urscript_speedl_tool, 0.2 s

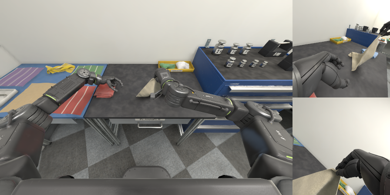R 53 333 415, -15 74 65, -16 -67 72, 0, tips 12 33 105, 19 41 105, 7 44 107, -9 36 47, -19 35 43. L -177 446 452, 67 64 -38, -50 0 -87, 37, tips 13 -15 104, 20 -64 106, 5 -64 105, -8 -34 55, -18 -33 50. Base. Head 0 50. Camera 1347, 0 77 64, 100 0 0

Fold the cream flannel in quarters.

speedl(in_tool([-0.003, 0.017, -0.003, 0.02, -0.01, 0.02]), a=5) # right
rq_move(255) # right
set_thumb([0.000, 0.000, 0.000]) # right
set_index([0.000, 0.000, 0.000]) # right
set_middle([0.000, 0.000, 0.000]) # right
set_ring([0.000, 0.000, 0.000]) # right
set_little([0.000, 0.000, 0.000]) # right
speedl(in_tool([0.000, 0.000, 0.000, 0.00, 0.00, 0.00]), a=5) # left
rq_move(139) # left
set_thumb([0.000, 0.000, 0.000]) # left
set_index([0.000, 0.000, 0.000]) # left
set_middle([0.000, 0.000, 0.000]) # left
set_ring([0.000, 0.000, 0.000]) # left
set_little([0.000, 0.000, 0.000]) # left
set_base([0.000, 0.000, 0.00])
set_head([0.00, 0.00])
